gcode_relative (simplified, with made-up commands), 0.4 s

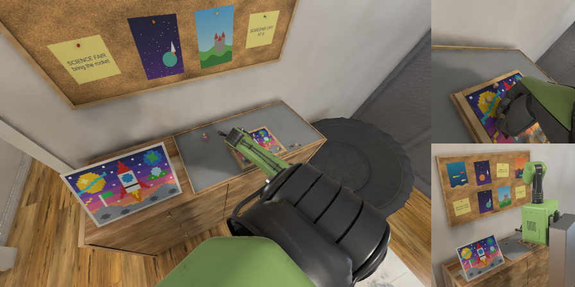R 407 -473 37, 3 -1 -100, 16 -99 2, 5, tips 15 36 124, 24 56 125, 7 57 125, -10 41 63. Base. Head -40 52. Camera 108 -49 712, 47 -39 -79, -64 -77 0

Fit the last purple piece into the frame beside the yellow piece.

G91 G1 X-0.2 Y0.9 Z0.0 A0.2 B0.0 C0.0 S10.6
M100 (thumb) 0.3 -3.9 0.9
M100 (index) 1.1 6.4 0.2
M100 (middle) 0.1 3.5 0.4
